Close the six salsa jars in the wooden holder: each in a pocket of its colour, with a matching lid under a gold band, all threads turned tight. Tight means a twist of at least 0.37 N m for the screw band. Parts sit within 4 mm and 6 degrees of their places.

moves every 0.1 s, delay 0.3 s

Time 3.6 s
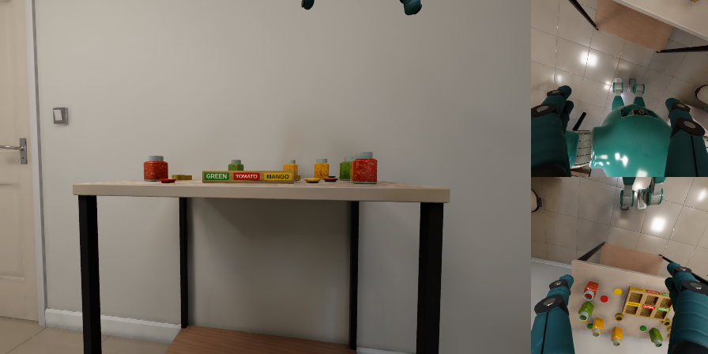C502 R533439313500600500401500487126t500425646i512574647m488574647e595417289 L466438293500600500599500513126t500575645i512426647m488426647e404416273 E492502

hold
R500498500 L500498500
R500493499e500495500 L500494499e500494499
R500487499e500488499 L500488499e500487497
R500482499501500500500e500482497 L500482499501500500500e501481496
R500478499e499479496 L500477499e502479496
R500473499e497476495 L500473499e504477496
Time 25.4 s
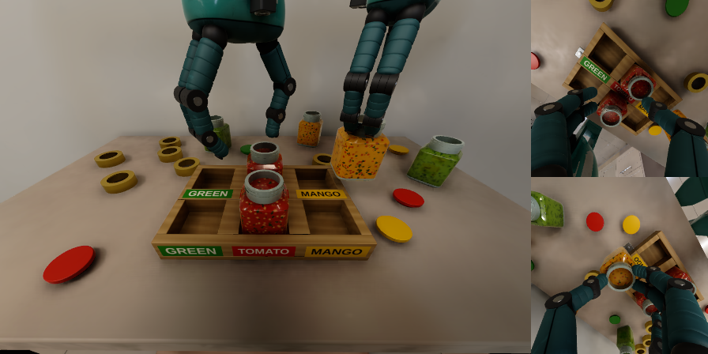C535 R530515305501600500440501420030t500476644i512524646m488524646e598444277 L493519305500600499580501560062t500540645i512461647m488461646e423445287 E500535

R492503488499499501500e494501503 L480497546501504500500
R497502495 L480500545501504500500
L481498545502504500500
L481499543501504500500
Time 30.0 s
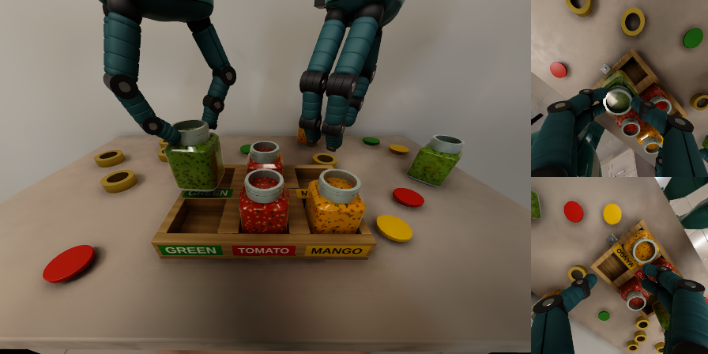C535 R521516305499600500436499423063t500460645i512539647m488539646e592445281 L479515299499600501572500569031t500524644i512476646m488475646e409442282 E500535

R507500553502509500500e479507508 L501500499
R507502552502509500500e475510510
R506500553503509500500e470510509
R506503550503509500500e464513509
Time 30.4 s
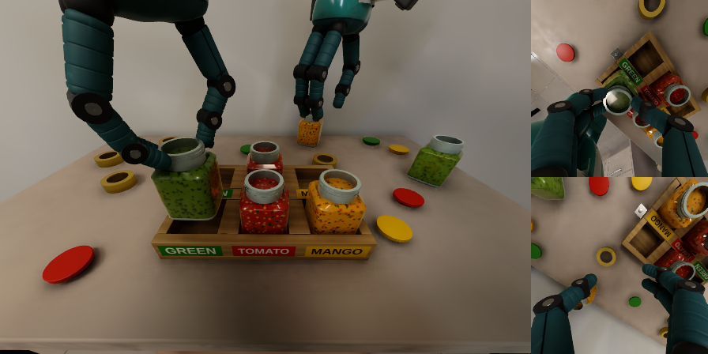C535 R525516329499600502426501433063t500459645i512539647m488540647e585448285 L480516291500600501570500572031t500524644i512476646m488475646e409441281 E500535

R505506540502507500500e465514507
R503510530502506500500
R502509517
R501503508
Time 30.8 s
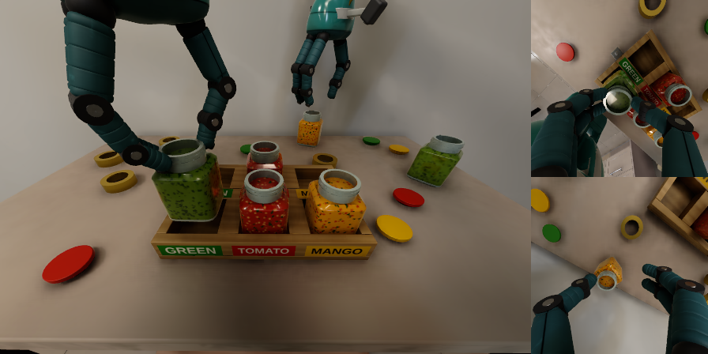C535 R528517352499600504417502444063t500459645i512539647m488540647e572453289 L480517291500600500570500572031t500524644i512476646m488475646e409441282 E500535

hold
hold
hold
R500501500500501500500
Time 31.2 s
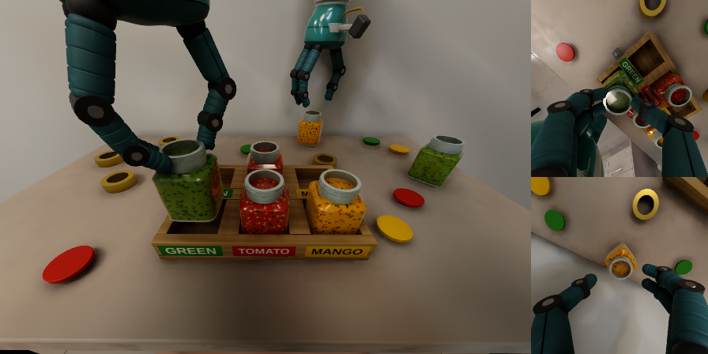C535 R529519360500600505414502449063t500459645i512539647m488540647e563457290 L480517291500600500570500572031t500524644i512476646m488475646e409441282 E500535

hold
hold
Lt500470486m500526489
hold
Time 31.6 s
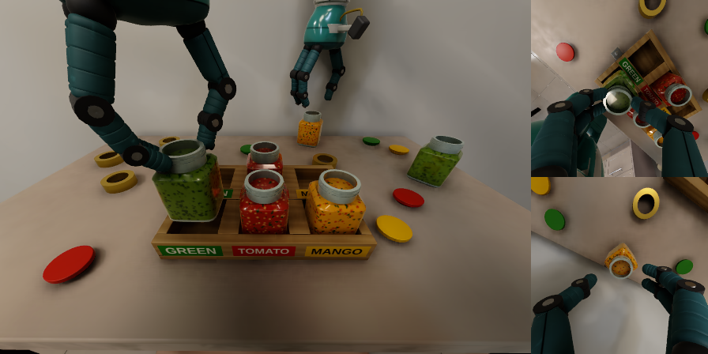C535 R529520361500600505414503449063t500459645i512539647m488540647e563457290 L480517291500600500570500572031t500524644i512476646m488475646e409442282 E500535

Rt500503500i500497500m500497500 L500500500
R499508500t500512500i500488500m500488500 L499503499499498501500
R499518501t500512500m500488500 L499506499499496501500
R500522501t500512500i500487500m500487500 L499510499499496501500
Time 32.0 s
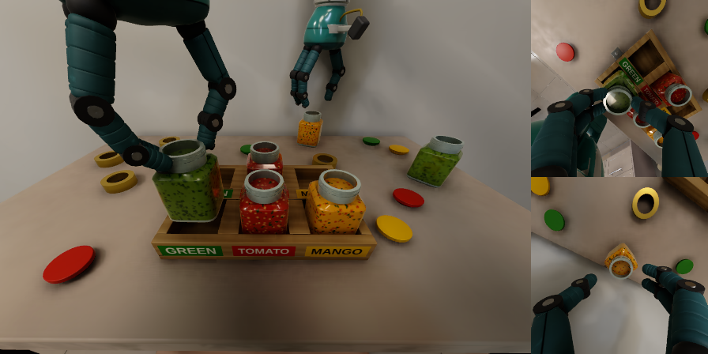C535 R529520361500600505414503449063t500459645i512539647m488539647e563457290 L480517291500600500570500572031t500524644i512476646m488476646e409442282 E500535

R500517500t500504499i500497499m500497499 L499512500
R500510500t500513496i500489497m500490497 L500512500500500500500
Rt500524491i500481494m500481494 L500512500
Rt500533485i500473490m500473490 L500511500
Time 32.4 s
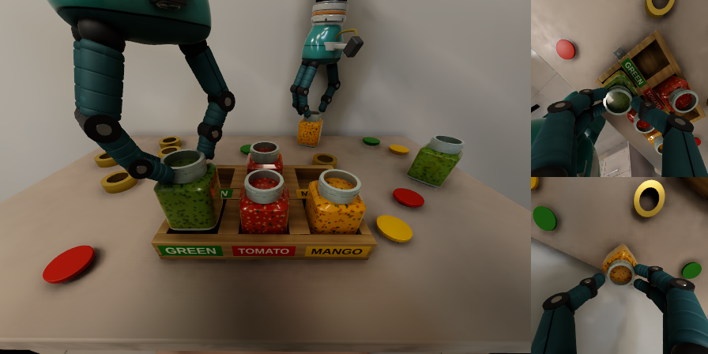C535 R529527361500600505414502449037t500473645i512527647m488526647e562461291 L480520290498600498567502575031t500524644i512477646m488476646e410443282 E500535

Rt500531486 L500508500
Ri500475491m500475491 L500504500
hold
L500501500
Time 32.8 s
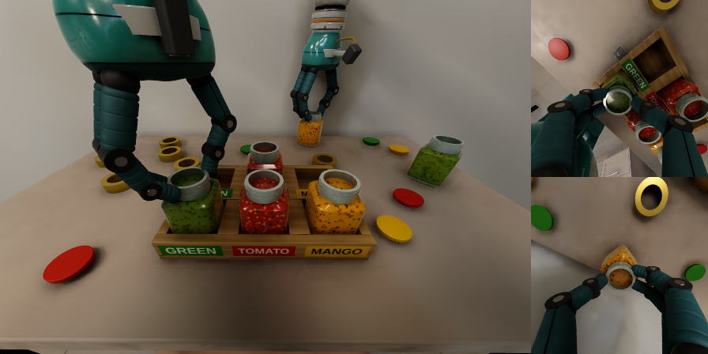C535 R529528361500600505414503449031t500476644i512524646m488524646e562462291 L480526290498600499567502574031t500524644i512477646m488476646e410446283 E500535

hold
hold
L500500500
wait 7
R499490496500498500500 Lt500477491i500520493m500520493
R498480489500497500500 L500501500t500492497i500507498m500507498
R496475477501494500500 Lt500501500i500499500m500499500
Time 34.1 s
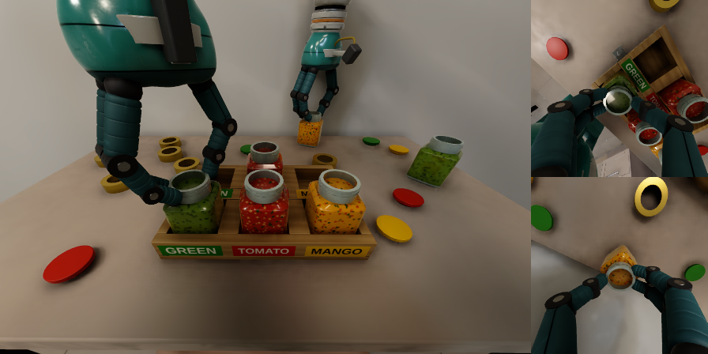C535 R529528361500600505414502449030t500476644i512524646m488523646e562462291 L480526290499600499567502574031t500524644i512476646m488476646e410447284 E500535

R494479464500491500500 L500501500500499500500t500502500i500498500m500498500
R493485456500489500500e535480491 L500500500t500503500i500497500m500497500
R492491452499488500500e532483490 L500498500t500504500i500496500m500496500
R492494450499488500500e527487491 L500493500t500513501i500487500m500487500
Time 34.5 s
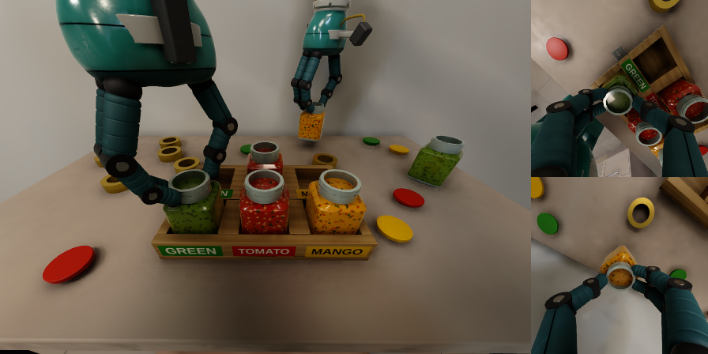C535 R527521353500600506418503443030t500476644i512524646m488524646e569457290 L480526290499600499567502574034t500526644i512475646m488474646e410447283 E500535

R492496449499489500500e523490491 L499487499t500514501i500486500m500487500
R491495449500489500500e519490491 L492482497500504500500
R491496450499488500500e514492493 L482483493500510500500i500495500m500496500
R492499457499490500500e510495495 L470491488500516500500
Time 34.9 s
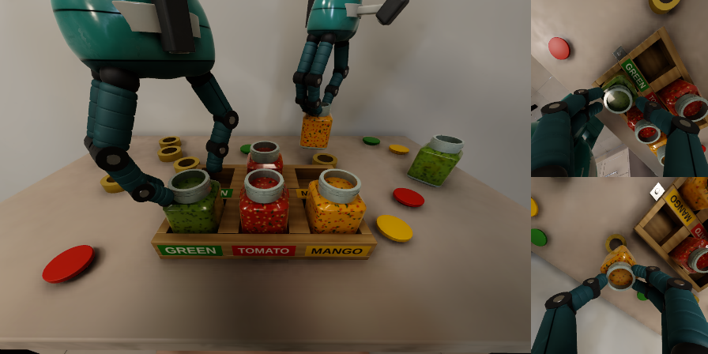C535 R524517332499600506429503430030t500476644i512524646m488524646e584450286 L480524290499600499566502575051t500534645i512467647m488466646e410446283 E500535

R494502469499493500500e506498497 L461501486500520499500
R496503482499495500500 L457510485500522499500
R498502493 L457515484499523500500
L461520485500523500500
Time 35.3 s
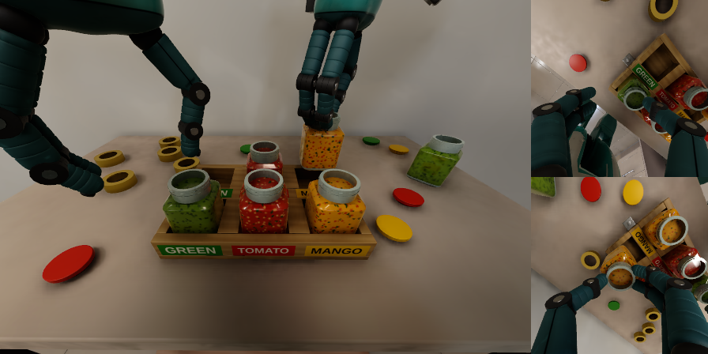C535 R520516313498600506440504420030t500476644i512524646m488524646e590446282 L470518287499600499578501562065t500542645i512459647m488460646e402442278 E500535

R500499500 L466526487500522500500
L477527491500518500500
L488525495500514500500
L496517499500509500500e500505501
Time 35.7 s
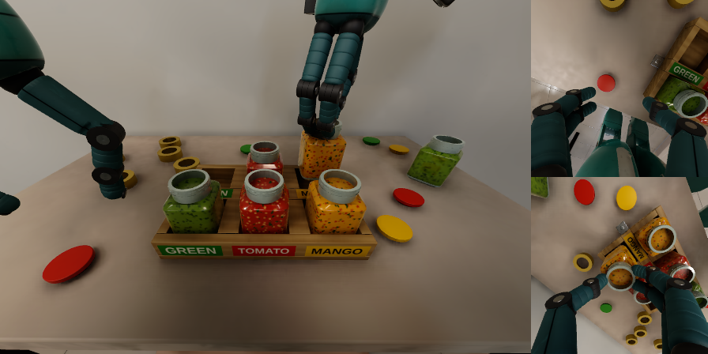C535 R520517309498600505443503418030t500476644i512524646m488524646e591446282 L452526280500600500595500532065t500542645i512459647m488460646e385446266 E500535

L499507500e502500502
hold
hold
L500500500
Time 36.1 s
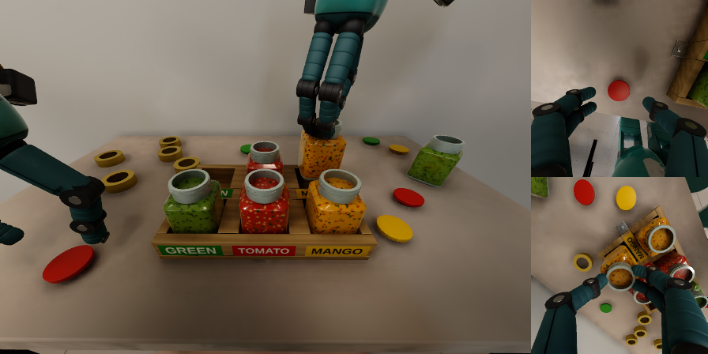C535 R520517309498600505443503418030t500476644i512524646m488524646e591446282 L448535278500600500599500514065t500542645i512459647m488460646e380450262 E500535

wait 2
R500503500 L500511499t500493500i500507500m500507500
R500507500499500501500 L500520499t500488500i500512500m500512500
R500511500 L500522499t500488500i500512500m500512500
R500511500 L501518500i500507500m500507500
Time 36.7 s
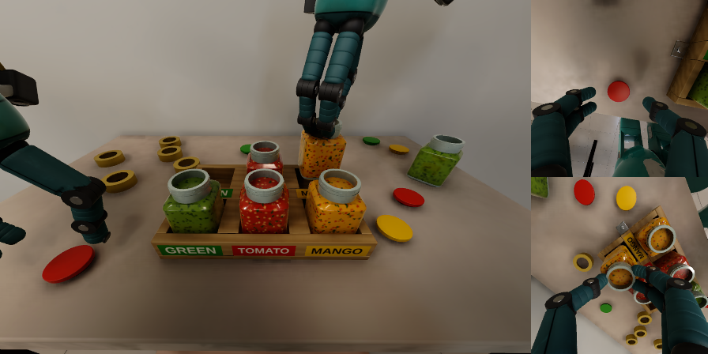C535 R519517309498600505443503418030t500476644i512524646m488524646e591446282 L448535278499600500599501515065t500542645i512459647m488460646e380450263 E500535

R500512499 L500510500t500491498i500507499m500506499
R500512499 L500503500t500497500i500503500m500503500
R500510500 Lt500493498i500506499m500505499
R500507500 Lt500482494i500515496m500515496
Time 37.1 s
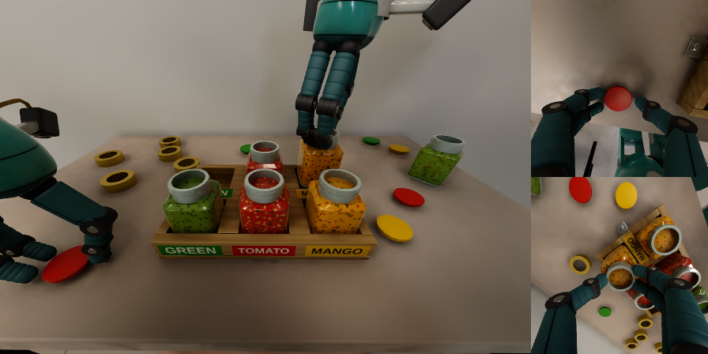C535 R520521309497600504443502418030t500476644i512524646m488524646e591449283 L448543278499600500599501515042t500530646i512471647m488471646e381456265 E500535

R500504501 Lt500470487i500524492m500524492
hold
Lt500474489i500521493
Lt500477491i500519494m500520494
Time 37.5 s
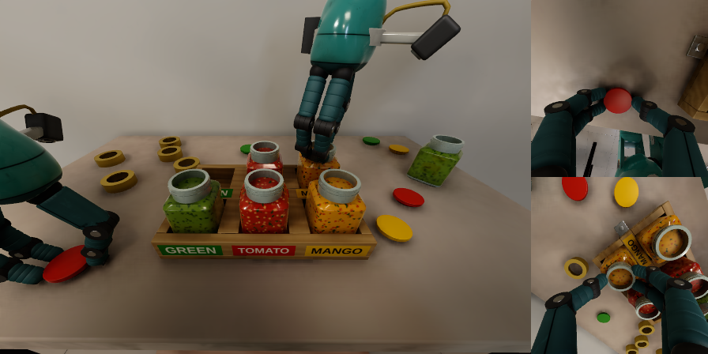C535 R520526309497600504443501418030t500476644i512524646m488524646e591452283 L448544278499600500599501515033t500524644i512474646m488474646e381456265 E500535

Lt500480492i500517495m500518494
Lt500481493i500516496m500517495
Lt500482494i500515496m500516496
Li500514496
R500501500t500524491i500481494m500481494 L500500499500501500500t500483494m500515496
Rt500508497i500493498m500493498 L500490499t500484495i500513497
Rt500499500i500501500m500501500 L500478500500503500500i500512497m500514496
R500501500500499500500t500498500i500502500m500502500 L502465502500506501500t500485495m500513497
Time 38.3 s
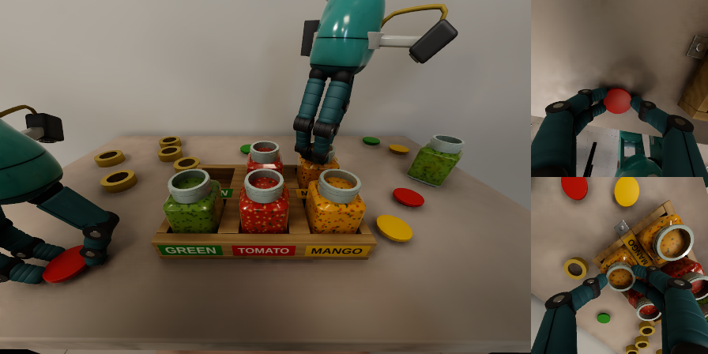C535 R519526309497600504443501418030t500476644i512524646m488524646e591452283 L448544278499600500599501515032t500524644i512475646m488475646e381456265 E500535

Rt500497500i500503500m500503500 L506456503500508500500t500486495i500510497m500511497e503474495
R500499500t500496500i500504500m500504500 L516458509500510500500t500488496i500508498m500510498e511476504
R500497500t500487500i500513500m500513500 L527467515500510500500t500489497m500509498e522483517
R500491500t500488501 L536479520499510500500i500507499
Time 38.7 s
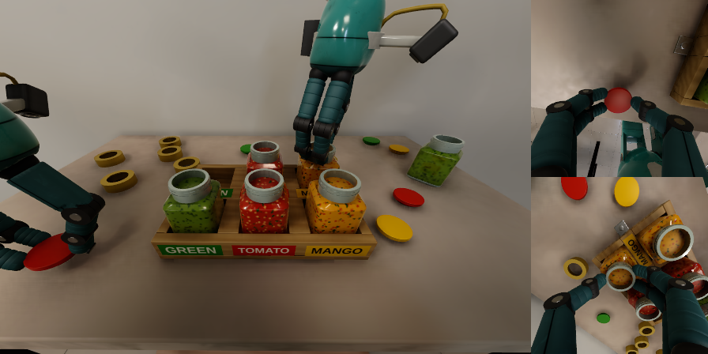C535 R520526309497600504443502418035t500474644i512526646m488526646e591452283 L448535278499600500600501510031t500524645i512476646m488475646e381451263 E500535

R502486501500499500500 L541490522499510500500t500490497m500508498
R511479503500497500500 L543495523500510500500i500506499
R522478504499495499500e516486489 L543498523501510500500t500491497m500507498
R536485507499492499500e525490484 L544498523501510500500t500492498i500505499
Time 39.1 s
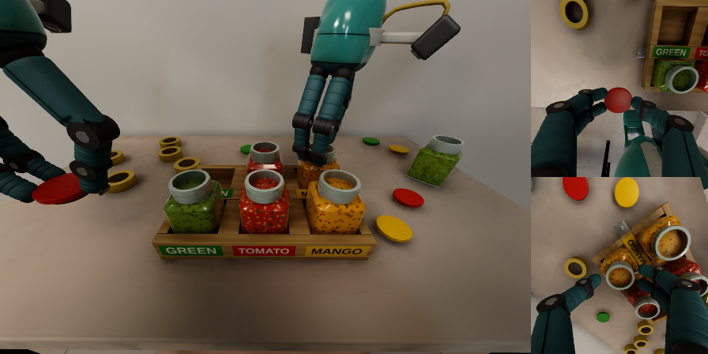C535 R520525309497600504444501417055t500463645i512536646m488535646e591451283 L459521284499600500600501494032t500525645i512476646m488475646e389443270 E500535

R546493509499490499500e531496481 L544498524500510500500t500493498m500506499
R552499510499489499500 L544499524500510500500
R552501511499489499500 L542499522500510500500i500504499
R551500511499489499500 L534499518501508500500m500506499
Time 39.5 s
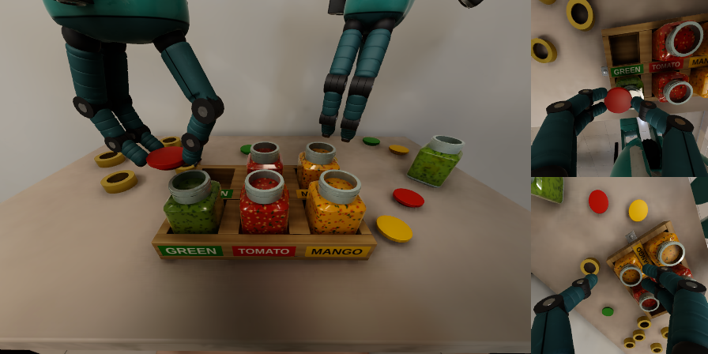C535 R529516311498600503450502413062t500460645i512539646m488539646e598447279 L478519294499600500598501479033t500525645i512475646m488475646e407445282 E500535

R550501510499489499500 L524500513501506499500t500494498m500505499
R550502509499489499500e521500480 L513500508i500504499
R549503509499490499500e517499482 L505500503
R539506508500491499500 L501500501t500493498
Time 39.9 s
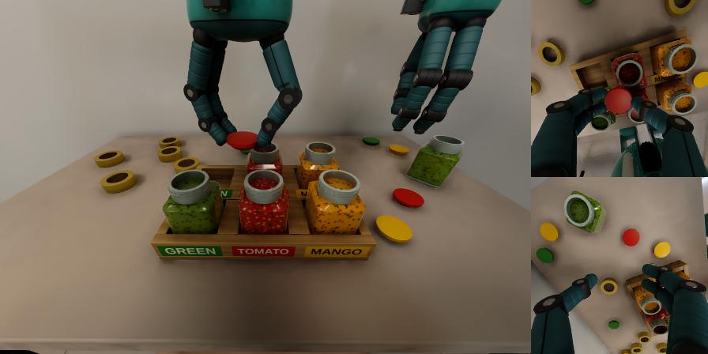C535 R551516316498600501465501406062t500460645i512539646m488539646e611448269 L495519304498600500594502466033t500525645i512475646m488475646e425447288 E500535

R527509506500493499500 Lt500492498i500505499m500506498
R515507503500496499500 Lm500507498
R506503501
R500501500 L500500500
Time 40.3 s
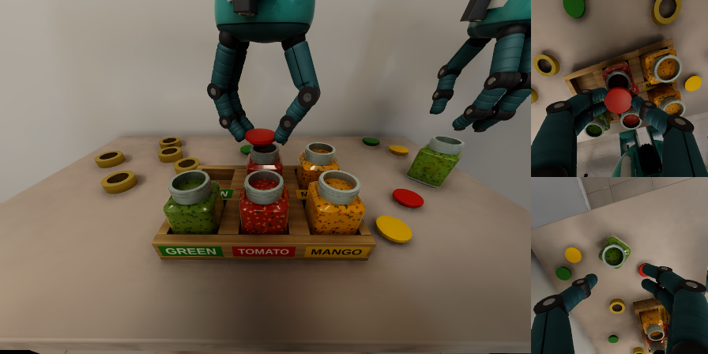C535 R571518320499600500480500402062t500460645i512539646m488539646e619448262 L499519306499600501593501463033t500525645i512475646m488475647e428448289 E500535

L500500500500501500500
hold
hold
hold
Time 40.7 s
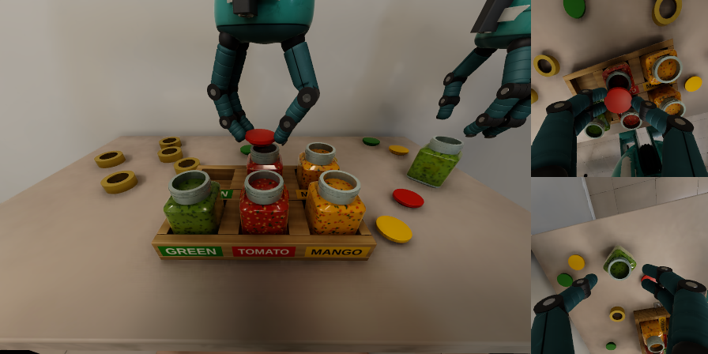C535 R576520320500600500483500401062t500460645i512539646m488539646e620449261 L499519306499600501593501463033t500525645i512475646m488475646e428448289 E500535

R500510501t500508500i500492500m500492500 L501502504500500498500
R500519502t500512500i500488500m500488500 L502505508500500497500
R500522502t500512500i500488500m500488500 L502507510500500496500
R500517501t500512500i500489500m500489500 L502506508500500497500
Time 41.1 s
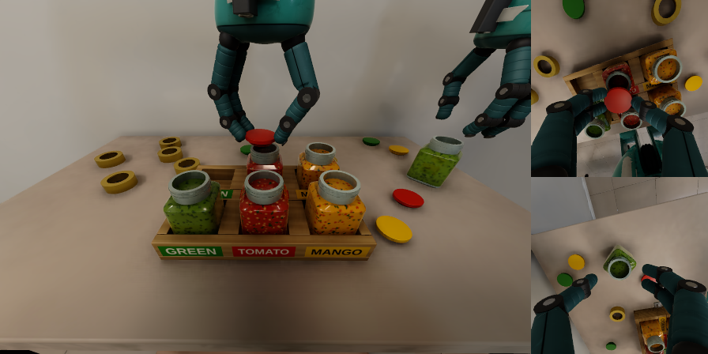C535 R575520320500600501483501401061t500460645i512539646m488539646e620449261 L499519306499600501593501462033t500525645i512475646m488475646e428448289 E500535

R500510500t500504499i500498500m500498500 L501507504500500498500
Rt500512496i500491498m500491498 L501508500
Rt500524490i500482494m500482494 L500507500
Rt500531485i500476491m500476491 L500505500
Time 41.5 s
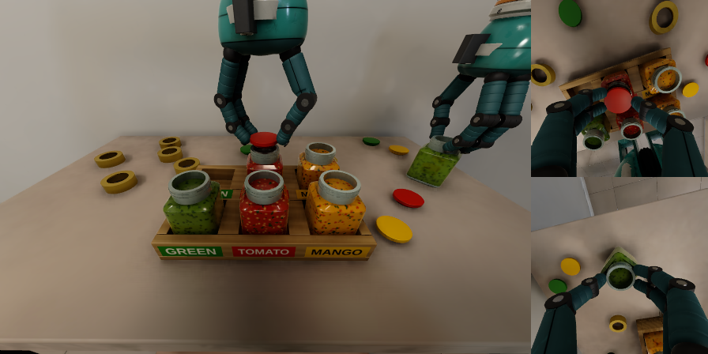C535 R575528321500600500483500401035t500474646i512526646m488526646e620453262 L500522310504600500593496462033t500525645i512475646m488475646e427451289 E500535

L500503500
Rt500531485i500475491m500476491
Rt500530486
Rm500475491
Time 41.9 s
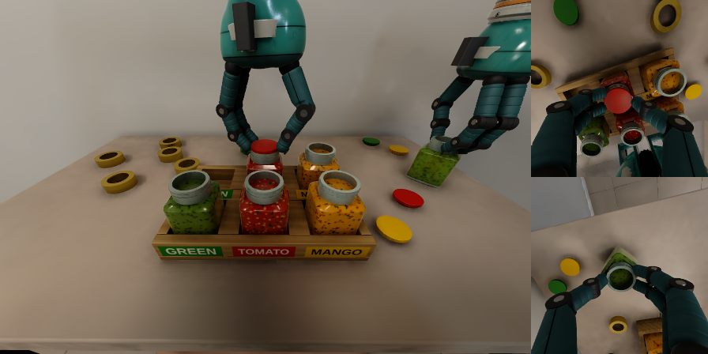C535 R575529321500600500483500401031t500477644i512525645m488524645e620453262 L500524310505600500593496462033t500525645i512475646m488475646e427453289 E500535

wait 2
R500488500500501500500 Lt500496499i500502499m500503499
R500475500500502500500 L500501500500499500500t500501500i500501500m500501500
R497460500501505500500e499481496 L500500500t500502500i500499500m500499500
R491453499500507500500 Lt500503500i500497500m500497500
R478456498500508500500 L500499500t500503500i500496500m500496500
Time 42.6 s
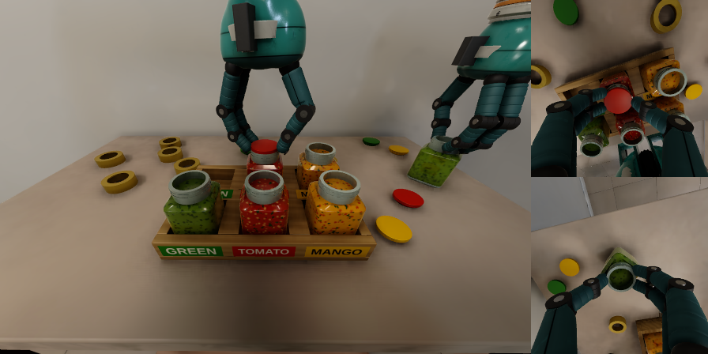C535 R575527321500600500483500402031t500477644i512525645m488524645e620453262 L500524310504600500593496462033t500525645i512475646m488475646e427453290 E500535

R466467496500509500500 L500497500t500508500i500491500m500491500
R456480495500509500500 L500492500t500515500i500484500m500484500
R451490494499508500500e476492520 L498487501500499500500t500514500m500487500
R449496494499508500500e473493522 L489483504500496500500
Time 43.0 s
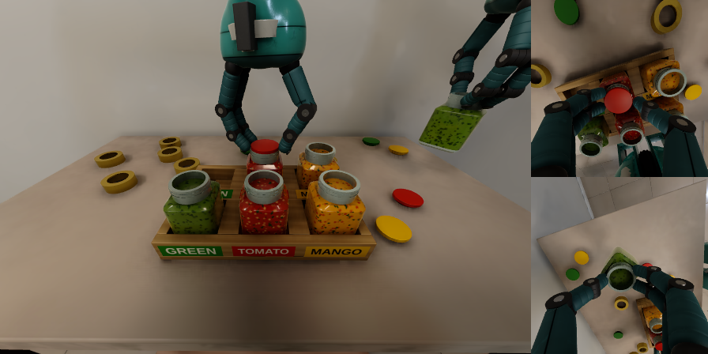C535 R571509320500600501474500404031t500477644i512525645m488524646e618445262 L500524310504600500593496463039t500528645i512472646m488472646e427453290 E500535

R449497494500509500500e471495522 L477483507500492500500e482487494
R449498494500509500500e469496521 L465492511499488500500t500502500
R448496494501508500500e466495519 L457500514499486501500
R449498494500508500500e464497519 L452509515499485501500
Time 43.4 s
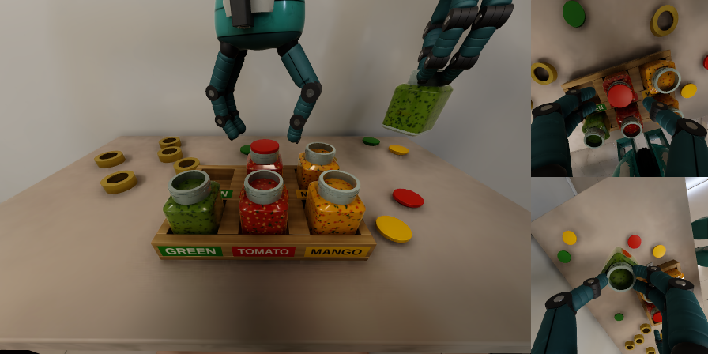C535 R550503318500600500461500408031t500477644i512525645m488524646e608442270 L498519310504600501594496466068t500543645i512458646m488458646e425450289 E500535

R449497494500508501500e462496517 L452510515500485501500
R450497494500509501500e461496515 L453512515499485501500
R449496494500509500500e458496513 L453509515499485501500
R449497494500508500500e456497511 L452510515499484501500
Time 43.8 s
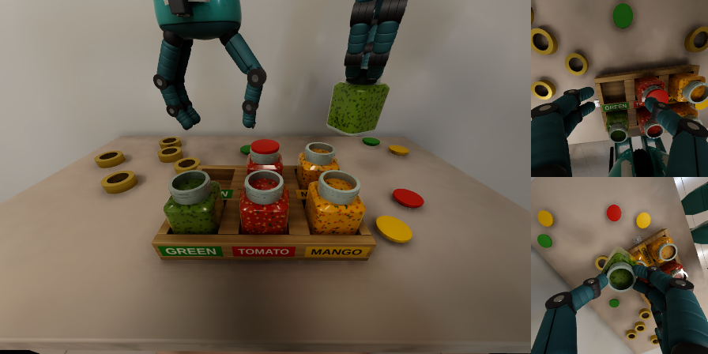C535 R528502315500600500450500414031t500477644i512525645m488524646e593440279 L481518316504600501599497485070t500544645i512457646m488457646e412448284 E500535

R449498494500508500500e456498508 L453510515500485501500
R450499494500508501500e455499506 L453510515500485501500
R451505494500508501500e456503504 L453511515500485501500
R459519495501509500500e462510504 L453511515500485501500
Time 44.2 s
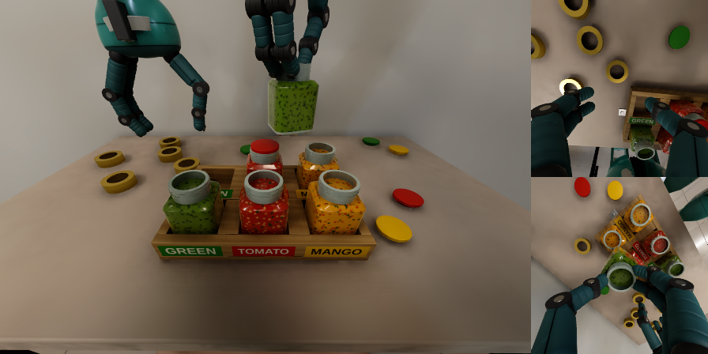C535 R506501313500600500439500421031t500477644i512525645m488524646e575438285 L460523323502600500600498509070t500545645i512457646m488457646e400450279 E500535

R468531496501508500500e470516504 L454510515500485501500
R483534498500507501500e483517504 L454511515500485501500
R494527500500505501500 L456510515500485501500
R499516500 L465513511500488501500
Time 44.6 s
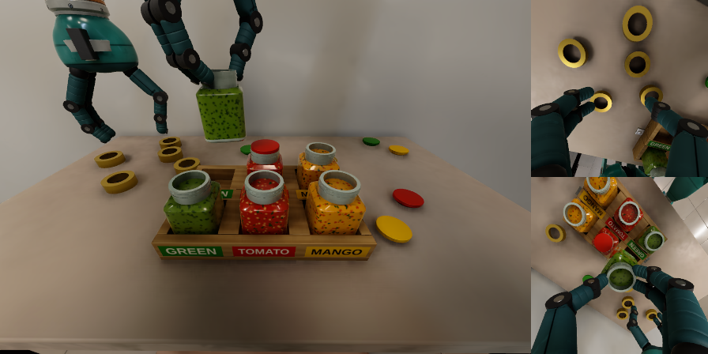C535 R485505310500600500429500429031t500477644i512525645m488524646e556440287 L439527329501600500595499531070t500545645i512457646m488457646e392452274 E500535

R500507499500501500500 L477514507500491501500
L487509504501495501500
hold
L500501500500499500500
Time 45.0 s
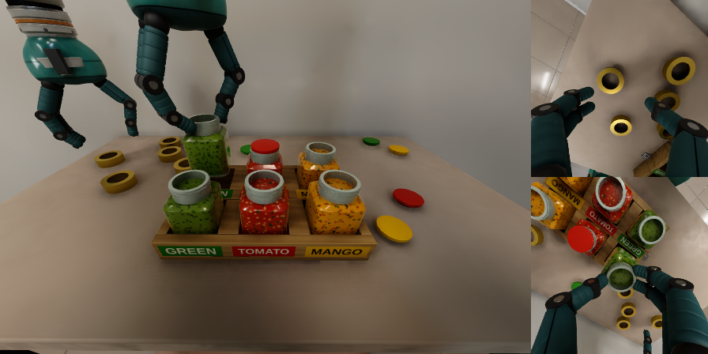C535 R480517310500600500424500435031t500477644i512525645m488524646e551446288 L420532335501600499586500550070t500545645i512457646m488457646e388455271 E500535

hold
hold
hold
hold
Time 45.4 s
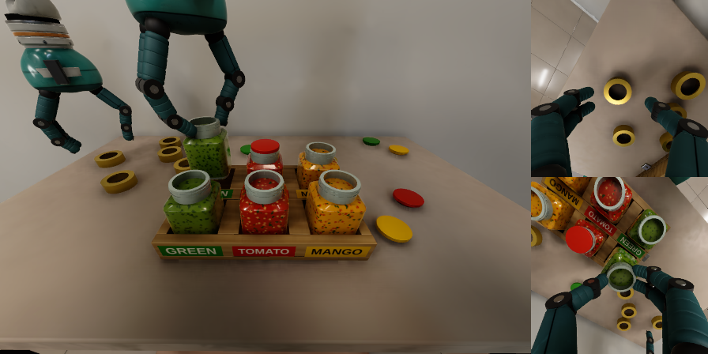C535 R480517309500600500424500435031t500477644i512525645m488524646e551446289 L417535336500600500584500555070t500545645i512457646m488457646e388457271 E500535

R501503500500502501500 L499510499t500495500i500505500m500505500
R501507501500504501500 L499519499
R501511501 L499522499t500495500i500505500m500505500
R500512500 L500517501t500495500i500505500m500505500
R500513499 L500511500t500495500i500505500m500505500
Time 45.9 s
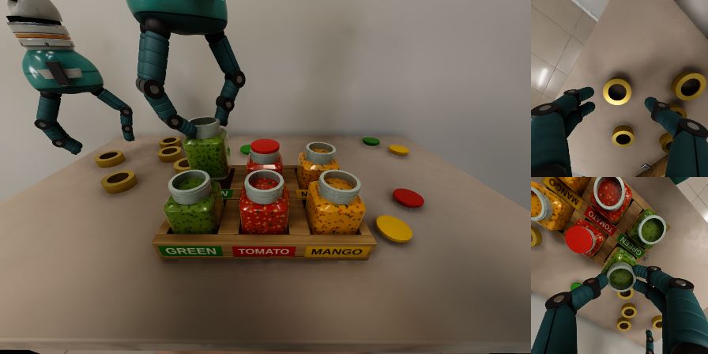C535 R480518310499600500423500436031t500477644i512525645m488524646e552447289 L417536336500600500583500555069t500544645i512458646m488458646e388457271 E500535

R500512500 Lt500495500i500505500m500505500
R500510500 Lt500495500i500505500m500505500
R501508500 Lt500495500i500505500m500505500
R500505500 Lt500495500i500505500m500504500
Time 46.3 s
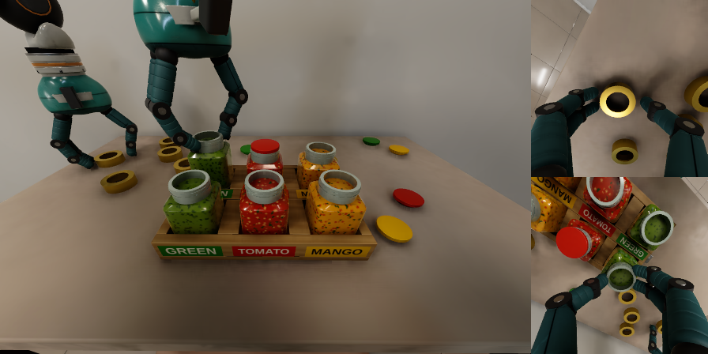C535 R480523310499600500422499438031t500477644i512525645m488524646e552450289 L417544336500600500583500555056t500537645i512464646m488464646e389461272 E500535

R500502500 Lt500495500i500505500m500505500
Lt500499500i500505500
Lt500495499
Lt500481494i500513497m500513497
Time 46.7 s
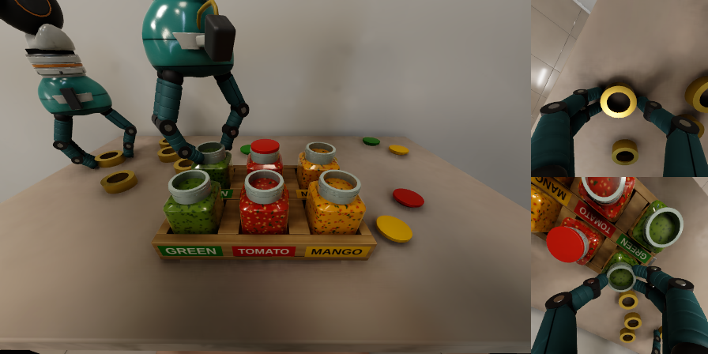C535 R480527310499600500421499438031t500477644i512525645m488524645e551452290 L417544336500600500583500555045t500531645i512469647m488470646e388461272 E500535

Lt500469488i500522493m500522493
Lt500466485i500526490m500525491
Li500528491m500527491
R500499500 Lt500467486i500528490
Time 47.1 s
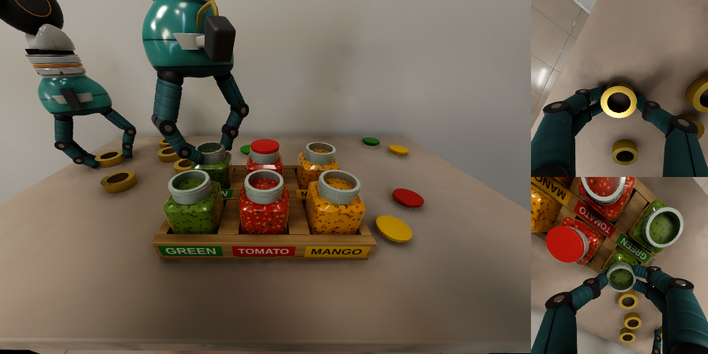C535 R480527310499600500421499438031t500477644i512525645m488524645e552452290 L417544336500600500583500555041t500529645i512471647m488472646e388461272 E500535

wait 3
R500500500t500525490i500478493m500478493
R500501500t500511497i500490498m500491498
Rt500499500i500501500m500501500
Rt500498500i500502500m500502500 L501498500
R500500500t500498500i500503500m500503500 L504489499500495500500
R500497500t500497500i500504500m500504500 L511477498500488500500
R500491500t500488500i500511500m500511500 L525472495500477500500
